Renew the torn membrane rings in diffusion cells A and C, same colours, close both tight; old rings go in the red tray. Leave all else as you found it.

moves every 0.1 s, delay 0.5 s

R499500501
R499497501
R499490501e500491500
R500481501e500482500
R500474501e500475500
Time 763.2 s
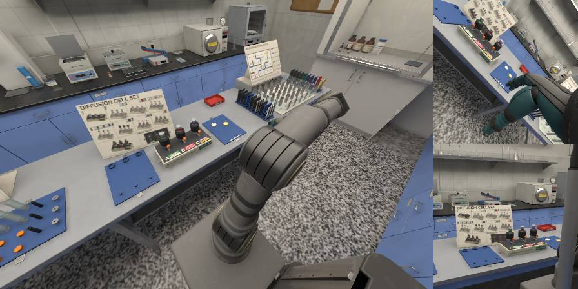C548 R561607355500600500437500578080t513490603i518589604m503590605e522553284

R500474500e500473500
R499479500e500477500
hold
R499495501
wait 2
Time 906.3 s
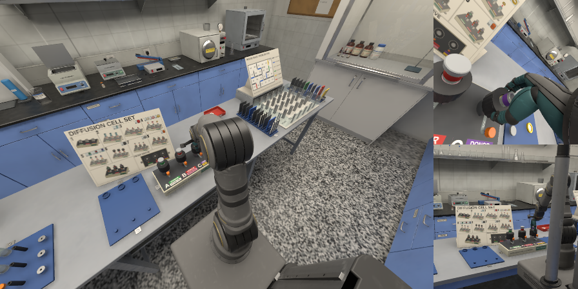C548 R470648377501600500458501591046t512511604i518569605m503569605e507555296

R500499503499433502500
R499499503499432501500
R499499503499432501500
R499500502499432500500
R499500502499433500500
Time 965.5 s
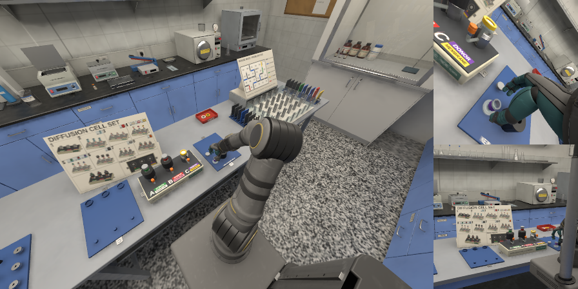C548 R496663372500600500437500578050t513508605i518571606m504571605e530560301

R500511500t500504500i500495500m500495500
R500509500t500504500i500495500m500495500
R499506501t500504500i500494500m500495500
R500504501t500504500i500494500m500495500
Rt500505500i500494500m500495500
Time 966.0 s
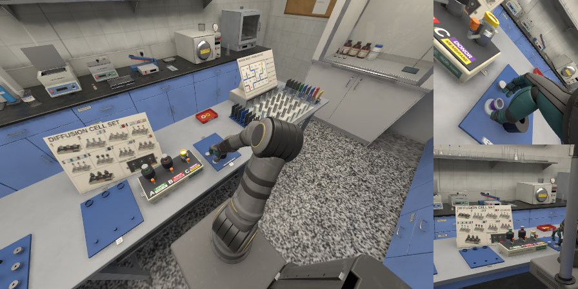C548 R496666372500600500437500578041t513513605i517567606m504566605e532562304

R500501500t500505500i500493500m500494500
Rt500505500i500493500m500494500
Rt500505500i500493500m500494500
Rt500505500i500493500m500494500
Rt500501500i500498500m500494500
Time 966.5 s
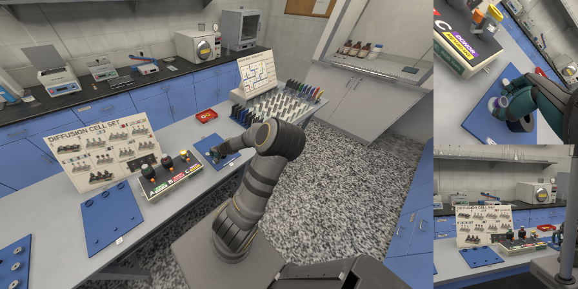C548 R496669372500600500437500578027t513518605i517558606m504558606e535564305

Rt500503499i500496499m500499499
Rt500509498i500494498m500499499
Rt501515496i500491497m500498498
Rt501515496i500491497
R500496501500496500500t501515496i499490496m500495498
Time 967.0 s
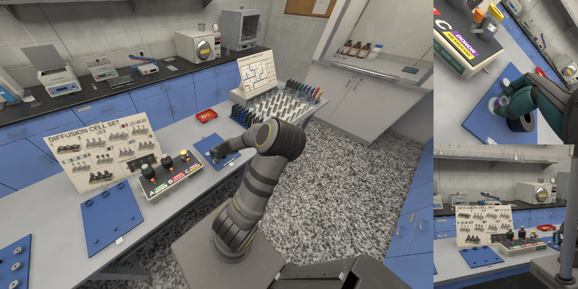C548 R496669372500600500437500578016t513522605i517551606m504550606e535564305

R499489501500490500500i499489496
R497477500500485500500
R494463499500482500500t502515495
R487452498500481500500
R476446497499481500500t502516495
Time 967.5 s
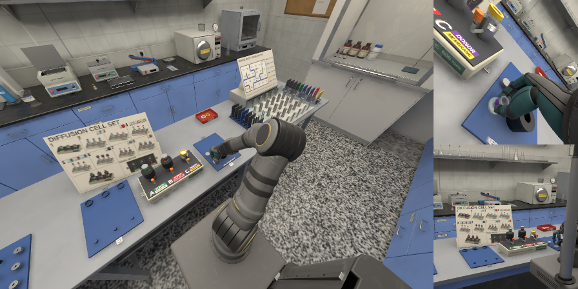C548 R496668372500600500437500577014t513524605i518550606m503551605e535563305

R463448496499481500500
R451454496499480500500
R443463495499480500500
R437472495500480500500
R436481494500481500500
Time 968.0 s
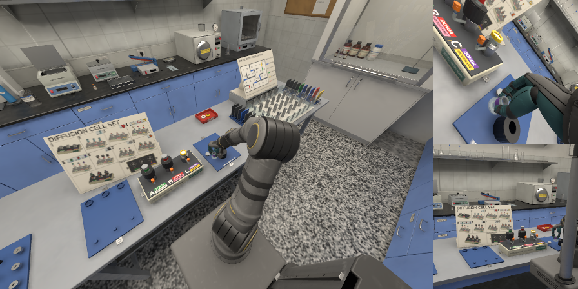C548 R491651372500600501418500558014t513524604i518550606m503550605e526557299

R438490494500481501500
R447497495500481501500
R461503497500480501500
R476505499500484500500
R488505499500490500500
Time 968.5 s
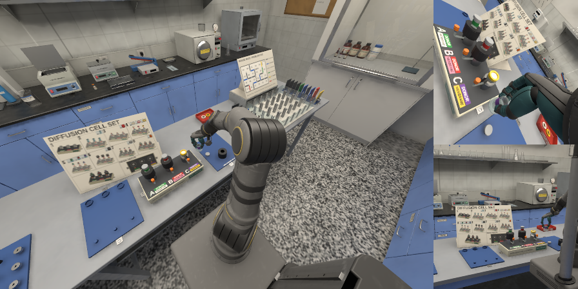C548 R467638369501600500406501533014t513524604i518550606m503551605e518556298

hold
hold
hold
hold
R501502500
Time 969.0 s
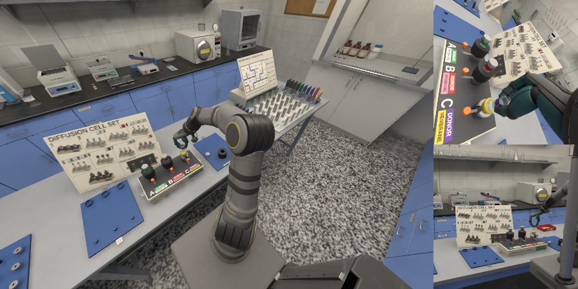C548 R454639367501600500401501511014t513524604i518550606m503551605e517560306

R501505499
R501506499
R500506500
R500505500
R500505500
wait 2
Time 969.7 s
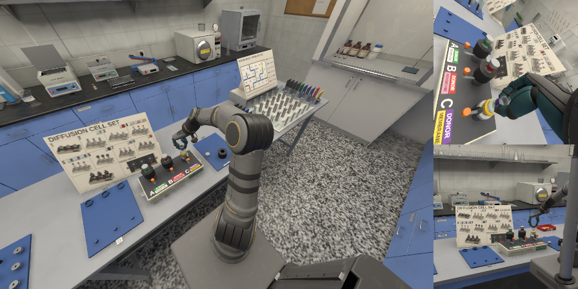C548 R454641367500600500401500511014t513524604i518550606m503551605e517560307

hold
Rt502512497i499491497
R500500501500501500500t501504499i500497499m500499499
Rt500499500i500501500m500501500
R500500500500502500500t500499500m500502500
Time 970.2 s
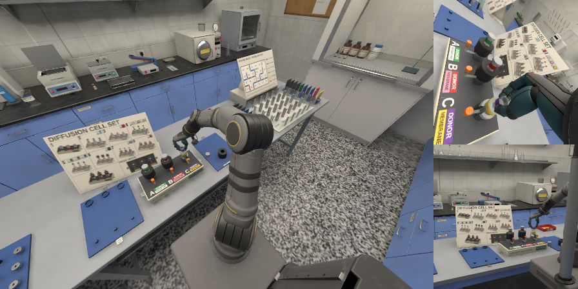C548 R454642367500600500401500511014t513524605i518550606m503551605e517561308

Rt500499500i500502500m500502500
R500498500500503500500t500498500i500502500m500503500
R500494501500506500500t500495500i500507500m500507500
R501487501500510500500t500490499i500513499m500512500
R504479501500513500500t500486500i500516499m500514500
